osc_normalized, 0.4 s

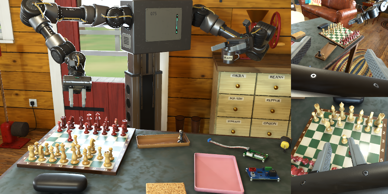R 444 -550 153, 78 -21 -59, -18 -98 11, 34. L 518 77 330, 6 -98 -17, -99 -3 -12, 110. Camera 1528 -792 534, -85 42 -31, 44 90 0

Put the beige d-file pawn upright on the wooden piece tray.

[0.233, -0.096, -0.302, 0.155, 0.036, -0.330, 0.38, 0.000, -0.001, 0.000, 0.000, 0.000, -0.001, -1.00]
